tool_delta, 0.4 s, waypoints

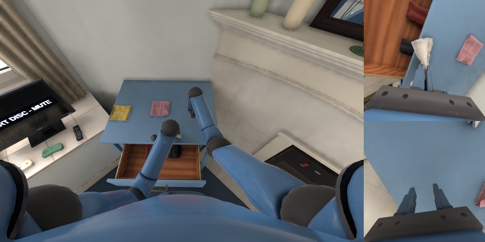R 92 736 560, 8 98 17, -100 9 0, 44. L -63 698 368, -7 94 34, -19 -35 92, 8. Base. Head 0 56. Camera 987, 0 83 56, 100 0 0

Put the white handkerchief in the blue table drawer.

R500500500 L466459492504495514496 B500500500
